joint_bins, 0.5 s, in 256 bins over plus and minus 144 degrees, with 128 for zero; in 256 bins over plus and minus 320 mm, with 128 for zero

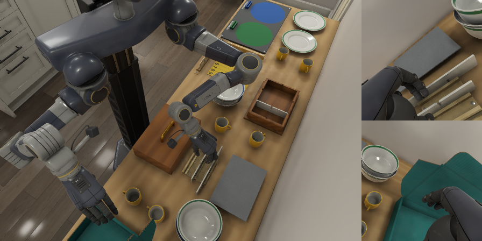R joints 90 75 -46 112 81 -100 12, 377 -401 1128, 0 0 -100, 100 0 0, 96, tips 15 -12 123, 21 106 124, 4 106 125, -13 107 122, -28 104 102. L joints 5 82 -99 100 46 -97 111, 440 -22 931, 0 0 -100, -96 -27 0, 30, tips 15 -25 125, 24 -69 126, 7 -70 126, -10 -40 66, -22 -39 60. Torso joints 592. Base. Camera 690 -391 1877, -38 38 -84, 70 72 0

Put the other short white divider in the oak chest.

128 128 128 128 128 128 128 255 128 128 128 128 128 128 128 128 128 128 128 128 128 128 128 128 126 125 127 126 130 130 20 128 124 128 128 133 128 128 133 128 128 128 128 128 128 128 128 128 128 128
